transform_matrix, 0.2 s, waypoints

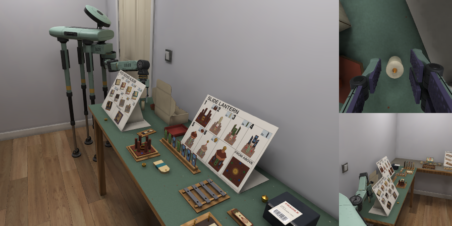R 718 -565 897, 7 -25 -97, -96 -29 0, 38. Base. Camera 1109 -1992 1438, -12 91 -39, 98 16 6
matrix: 0.277 -0.958 0.075 0.718 -0.925 -0.287 -0.250 -0.565 0.261 0.000 -0.965 0.897; gripper: 0.038
base: 0.000 0.000 0.000

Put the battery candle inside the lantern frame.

matrix: 0.278 -0.958 0.076 0.718 -0.925 -0.288 -0.250 -0.565 0.261 -0.001 -0.965 0.897
